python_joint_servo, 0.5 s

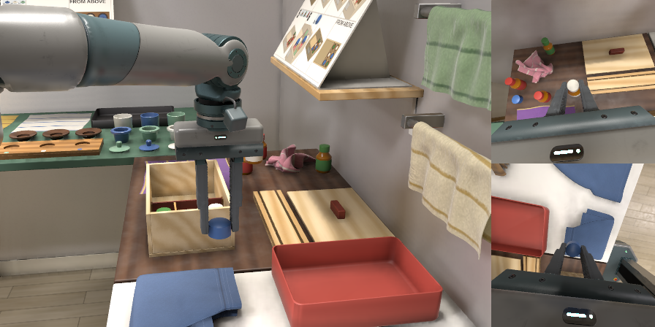R joints 122 60 -125 103 -76 81 -52, 571 -420 164, 0 0 -100, -100 1 0, 36. L joints 87 25 -84 103 54 -87 78, 725 64 160, 58 0 -82, 0 -100 0, 29. Torso joints 625. Base. Camera 476 -1122 532, 18 92 -35, 98 -19 0
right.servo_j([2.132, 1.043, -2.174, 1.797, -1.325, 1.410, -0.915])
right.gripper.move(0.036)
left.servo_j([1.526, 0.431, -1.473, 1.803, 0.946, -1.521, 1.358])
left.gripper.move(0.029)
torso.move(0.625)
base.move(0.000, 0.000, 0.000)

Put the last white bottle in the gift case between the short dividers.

right.servo_j([2.137, 1.043, -2.173, 1.796, -1.322, 1.415, -0.916])
right.gripper.move(0.030)
left.servo_j([1.570, 0.306, -1.448, 1.961, 0.999, -1.709, 1.576])
left.gripper.move(0.023)
torso.move(0.622)
base.move(0.000, 0.000, 0.001)
